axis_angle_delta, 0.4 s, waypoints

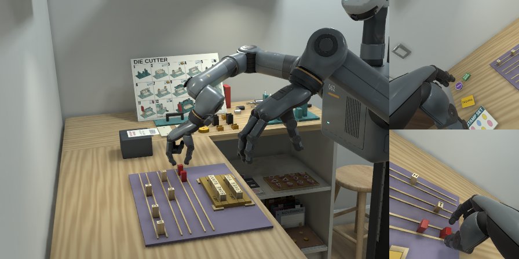R 564 -241 879, 0 1 -100, 94 -34 0, 11, tips 17 27 124, 25 66 125, 6 43 75, -13 40 67. L 503 337 1111, 0 0 -100, -100 0 0, 96, tips 17 13 122, 29 -106 123, 6 -107 125, -18 -107 121. Camera 875 1169 1449, -24 -92 -31, -96 26 -4

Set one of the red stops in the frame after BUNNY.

right position: -0.1 0.0 -1.4; rotation: 0.04 -0.20 -0.98 0.4; gripper: 0.0; thumb: 0.0 0.9 0.0; index: 0.0 -0.8 0.0; middle: 0.0 0.0 0.0; ring: 0.0 0.0 0.0
left position: 0.1 -0.1 0.0
